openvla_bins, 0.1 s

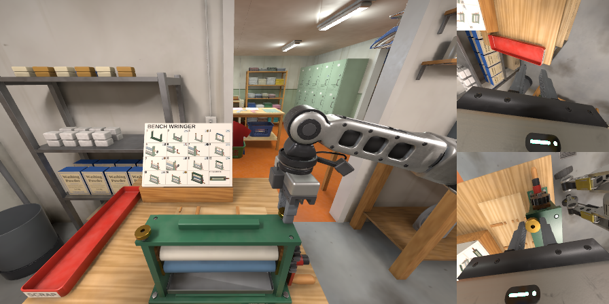R 134 140 359, 0 91 42, 0 42 -91, 29. L -393 135 200, -11 61 79, -14 77 -62, 28. Base. Head -13 25. Camera 536, 0 -91 -42

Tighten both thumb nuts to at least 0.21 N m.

128 128 128 128 128 128 2 145 125 134 122 114 108 64 128 128 128 128 128
